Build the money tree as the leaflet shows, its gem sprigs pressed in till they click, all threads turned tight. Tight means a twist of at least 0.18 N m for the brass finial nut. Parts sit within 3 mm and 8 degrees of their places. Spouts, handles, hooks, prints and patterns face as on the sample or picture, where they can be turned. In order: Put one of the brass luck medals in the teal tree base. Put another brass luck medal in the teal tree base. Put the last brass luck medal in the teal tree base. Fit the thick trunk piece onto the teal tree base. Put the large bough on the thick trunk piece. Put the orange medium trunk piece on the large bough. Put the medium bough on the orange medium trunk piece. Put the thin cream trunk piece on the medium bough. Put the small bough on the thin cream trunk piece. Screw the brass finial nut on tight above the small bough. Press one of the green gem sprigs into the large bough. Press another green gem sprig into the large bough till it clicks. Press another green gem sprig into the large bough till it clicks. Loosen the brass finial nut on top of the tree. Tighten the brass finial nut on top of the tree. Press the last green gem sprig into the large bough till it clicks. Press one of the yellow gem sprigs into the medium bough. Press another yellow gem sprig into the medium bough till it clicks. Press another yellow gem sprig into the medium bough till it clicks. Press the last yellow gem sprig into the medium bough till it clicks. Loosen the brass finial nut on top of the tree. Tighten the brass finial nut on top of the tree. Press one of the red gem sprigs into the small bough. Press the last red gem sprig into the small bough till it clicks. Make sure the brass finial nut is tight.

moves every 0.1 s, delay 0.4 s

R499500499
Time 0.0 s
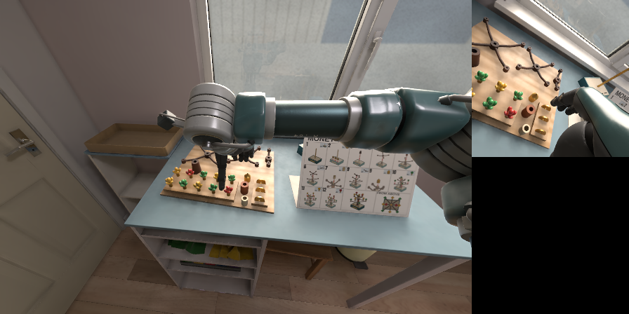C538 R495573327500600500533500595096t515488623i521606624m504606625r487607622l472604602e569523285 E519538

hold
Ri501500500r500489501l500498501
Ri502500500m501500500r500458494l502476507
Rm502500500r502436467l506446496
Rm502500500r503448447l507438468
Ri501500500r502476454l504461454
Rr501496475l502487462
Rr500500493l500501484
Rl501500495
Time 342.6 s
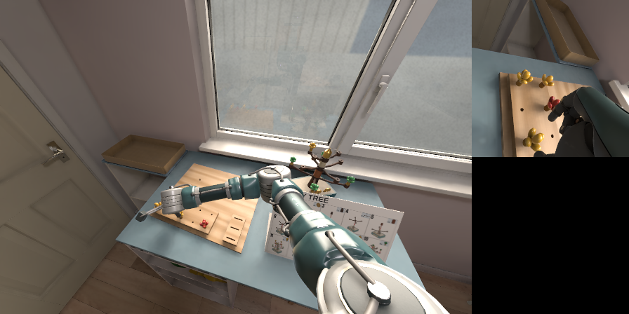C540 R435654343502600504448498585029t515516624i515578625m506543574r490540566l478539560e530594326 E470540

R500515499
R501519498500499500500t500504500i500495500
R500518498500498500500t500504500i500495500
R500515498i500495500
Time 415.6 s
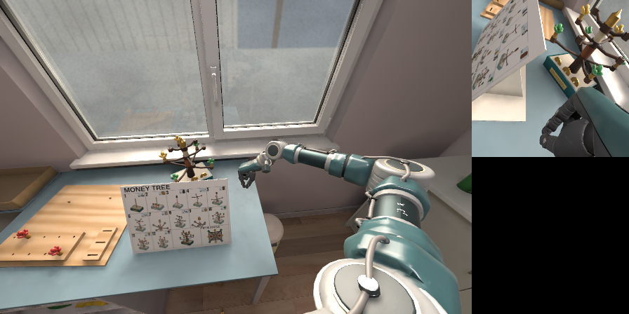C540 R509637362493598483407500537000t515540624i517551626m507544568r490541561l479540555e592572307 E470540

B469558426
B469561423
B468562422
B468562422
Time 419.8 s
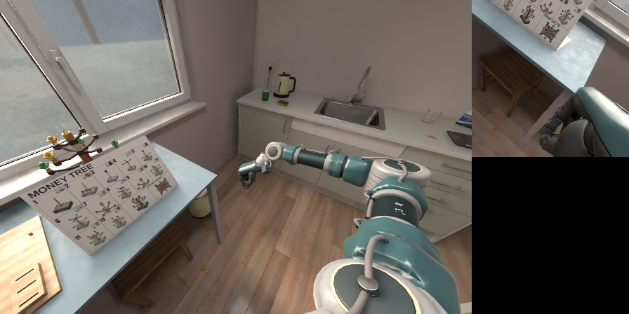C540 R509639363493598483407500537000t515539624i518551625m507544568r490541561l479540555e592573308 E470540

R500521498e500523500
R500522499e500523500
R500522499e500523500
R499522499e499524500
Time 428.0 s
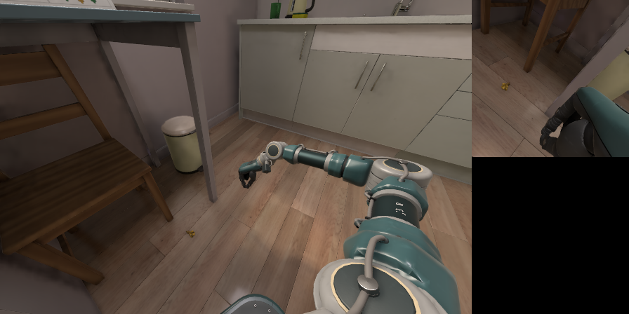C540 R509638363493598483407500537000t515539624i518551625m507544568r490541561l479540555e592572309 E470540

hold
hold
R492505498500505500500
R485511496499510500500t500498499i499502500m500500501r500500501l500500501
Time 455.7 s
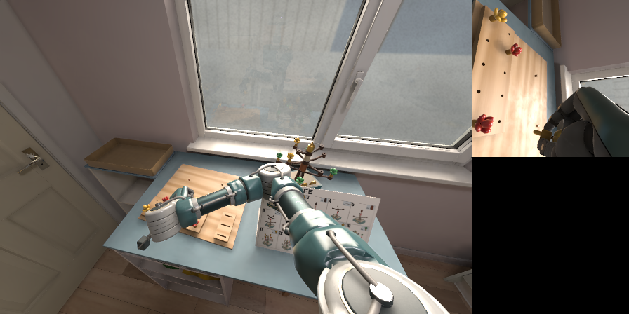C540 R458633334541583537441494580003t516533624i516558625m507544565r490543558l478541552e529592327 E470540

hold
hold
hold
hold
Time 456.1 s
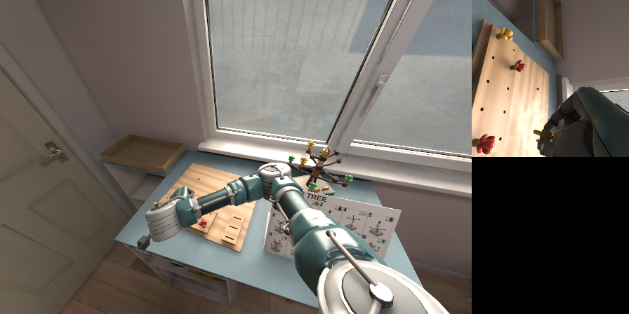C540 R458633334541583537441494580003t516533624i516558625m507544565r490543558l478541552e530592327 E470540

hold
hold
R499501499
R498507504502498496500t500507499i501493498
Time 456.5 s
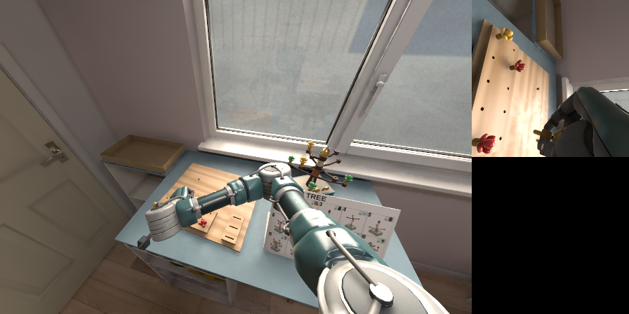C540 R457633335541583537441493580003t516533624i516558625m507544565r490543558l478541552e529592327 E470540

R496515510505495493500
R494521514507493491500
R494524516508492490500
R494525517508492489500t500508498i501492498
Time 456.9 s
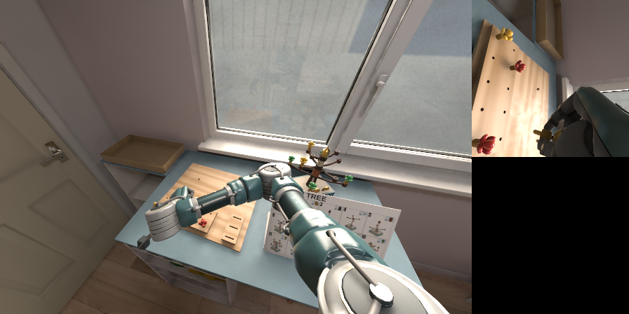C540 R457633335541583537441493580003t516533624i516558625m507544565r490543558l478541552e529592327 E470540

R494526517509492490500t500509497i501491497r500500499
R495527515509493491500t501511497i502489496m500501499r500500498l500500499e489503497
R496526514508493492500t501512496i502488495m500501498
R496522510505495494500t501514496i502487495l500501499
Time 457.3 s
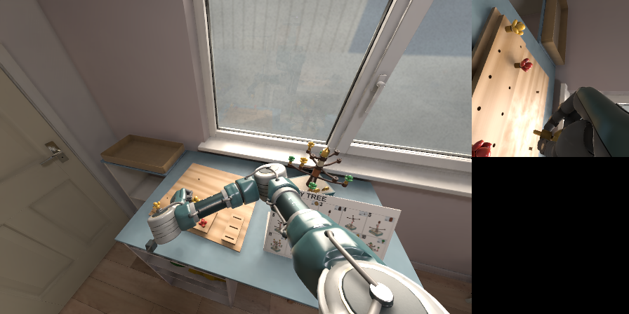C540 R455641341548573548433495574003t515533625i516558625m507544565r490543558l478541552e526593326 E470540

R498519505503497496500t501515495i502486495
R498517502503498498500t501513496i502488496r500501499
R499517501502498499500t501508498i501492498
R500516500t501506499i501493498r499500500
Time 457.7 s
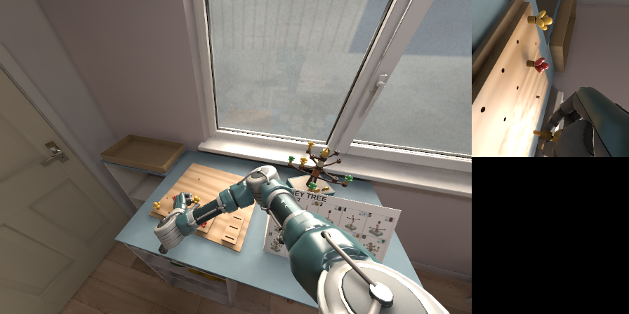C540 R453653350552559562425496566003t515533625i516557625m507545564r490542557l478541551e522595325 E470540

R500514500m499499501r500499501l501499501
R499508499t501507498
Rm500499502r500500501
hold
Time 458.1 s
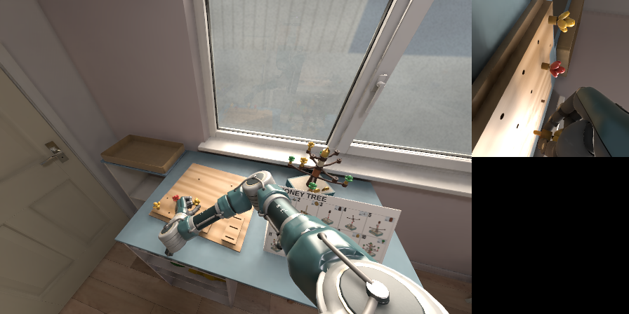C540 R453661352552554566423497563003t515533625i516558625m507545563r490543556l478542551e519599323 E470540

hold
hold
hold
hold
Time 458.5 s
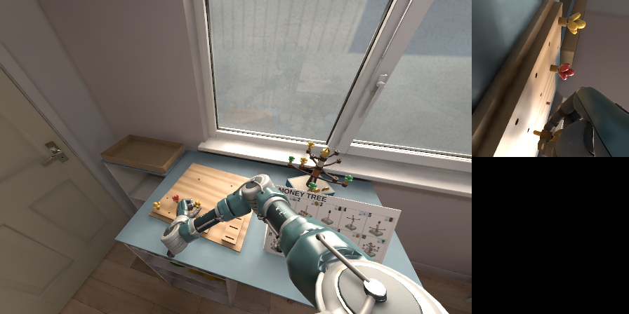C540 R453665352552554566423497563003t515533625i516558626m506544564r490542557l479541552e519601321 E470540

R500499499
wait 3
R500502499499500499500
R500505499
R500505499499500499500
R500504499
R500503498
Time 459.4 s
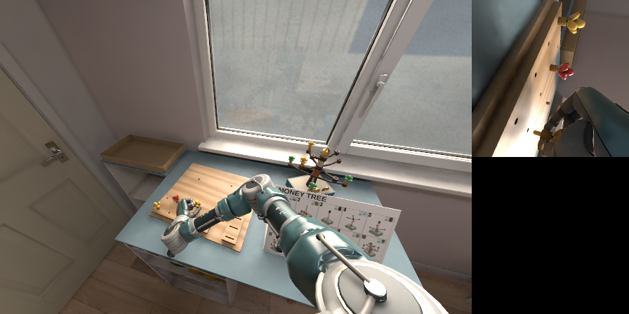C540 R453665353552554566423497563003t515533625i516558626m507544565r490543557l479541552e519601322 E470540

R500503498
hold
Rt501508498i501492497l500500501
Rt502509498i502491497m500501499
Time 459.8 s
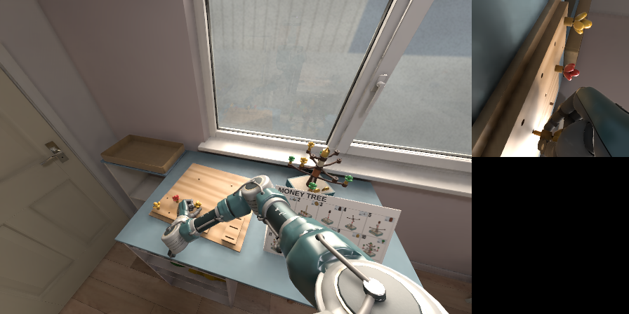C540 R453667353553555565423499563003t515533625i516558626m507544565r490543557l479541552e519602321 E470540

Rt502511497i502489496r500500499l500501500
Rt502513496i502487495m500501498l500501499
R500499498t503514496i502486495
R500498498t503515495i503485494r500501499l500500499
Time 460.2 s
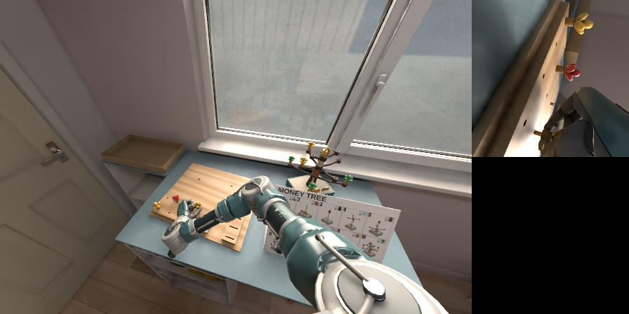C540 R453667353553555565423499563003t514533625i516558625m507544565r490543558l478541552e518602321 E470540

R499498499t502512496i502488495
R499499499t501508498i501492498
R499500499t501507498i500494498
R500502498m500499501r500499501l501500501e498498501
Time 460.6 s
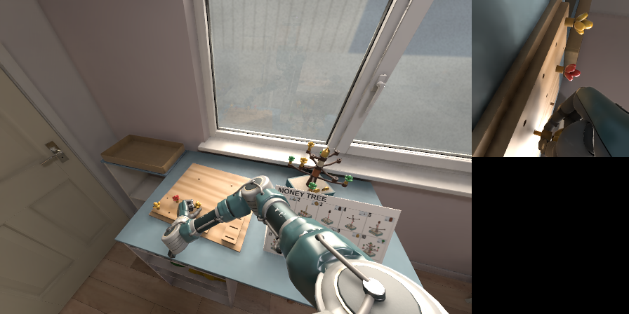C540 R453667353553555565423499563003t515533625i516558625m507545563r490543557l478542551e519602321 E470540

hold
Rm500499502l501499501
Rt502508498i501491497
Rt502509498i502489497m500501500
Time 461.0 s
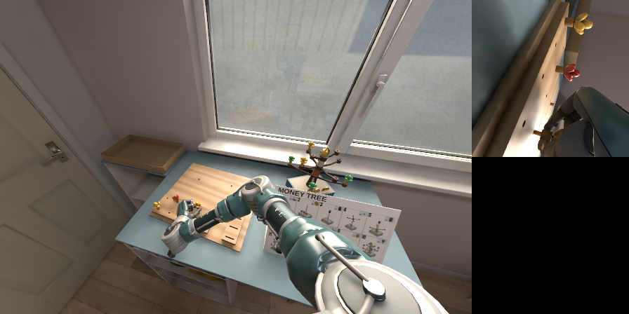C540 R453667353553555565423499563004t515533625i516558625m507545563r490543556l478542551e518602321 E470540

Rt502512497i502487496m500501499r500501499l500501499
R500500499500500501500t503513496i503486495
R500499499501500501500t503515495i503485494m500500499
R501499499502500501500
R501500499502500501500
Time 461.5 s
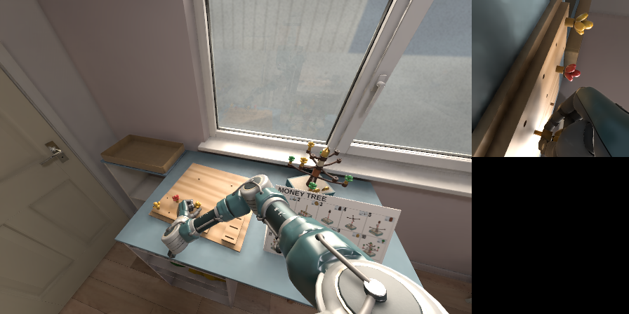C540 R453667353553555565423499563003t514533624i516558625m507544565r490542557l479541552e518601321 E470540

R500501499t502510497i501490496r500500499
Rt502506499i500493498
R500501498t502507498r500499500
Rt503509498i501491497
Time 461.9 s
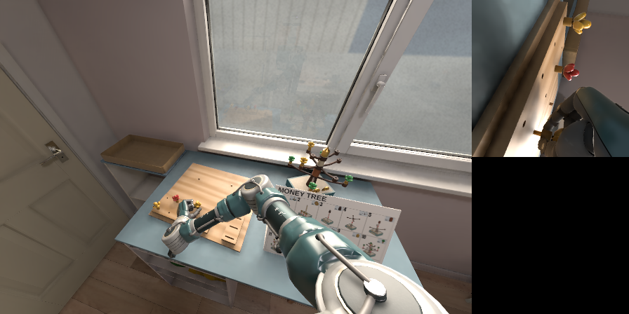C540 R453667353552554566423497563003t515534624i517557625m507545563r490543557l478542551e518601321 E470540

Rt503511497i502490496r499500500
Rt503512497i502488496
Rt503514496i502486495
R500499499t503515495
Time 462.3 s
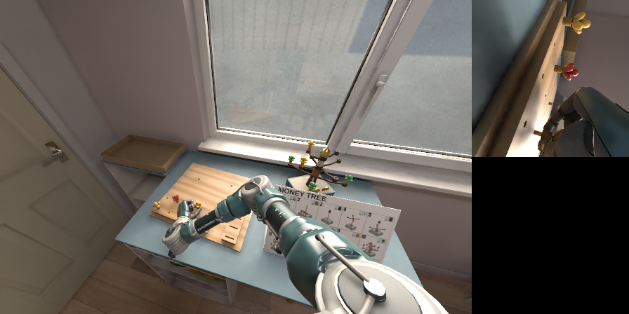C540 R453667353552554566423496563004t515533625i516558625m507545563r490543556l478542551e518602321 E470540

R500497499
R500497499502500499500
R499498499504500498500t502510497i502490496
R499500498503500498500t501506499i501493498
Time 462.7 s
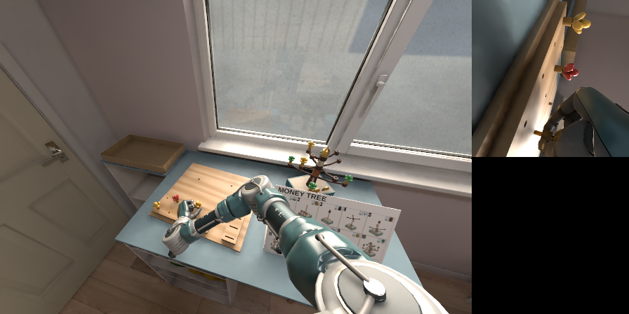C540 R453667353552554567423496563003t515533625i516558625m507545563r489543556l478542551e518602321 E470540

R499501498m499500501r500500501
R500502499l500499501
R500502499t501507498
hold
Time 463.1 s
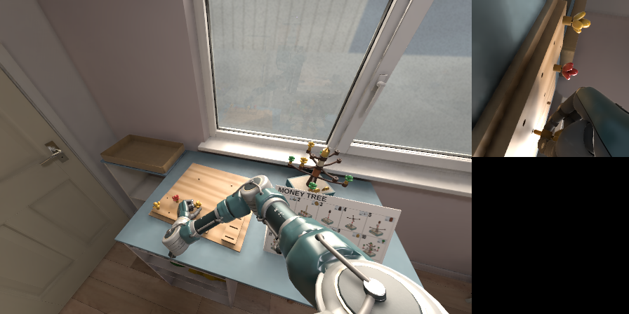C540 R453667353552552568423496563003t516534624i516558625m507545563r489543556l478542551e518602321 E470540

R499500498
hold
hold
R500501499
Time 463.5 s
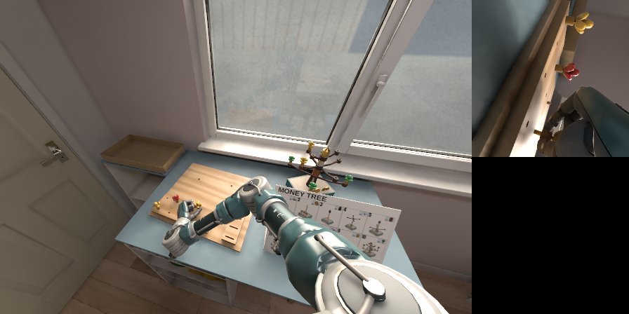C540 R453667353553551568423496563004t516533625i516558626m506545564r490543557l478541552e517602320 E470540

R500502499499500499500
R500503499
R499502499
R499502498500500499500
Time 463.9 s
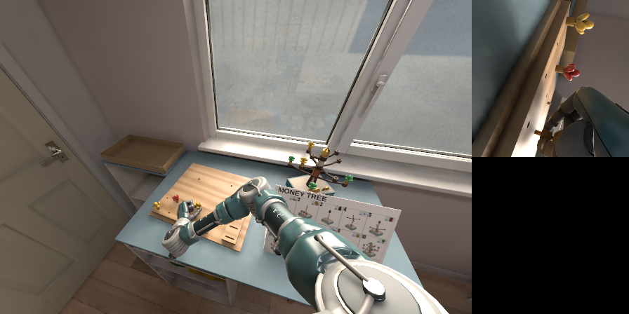C540 R453668353553551568423496563004t516533625i516558626m506545564r490543557l478541552e517602320 E470540

hold
R500500499
hold
hold
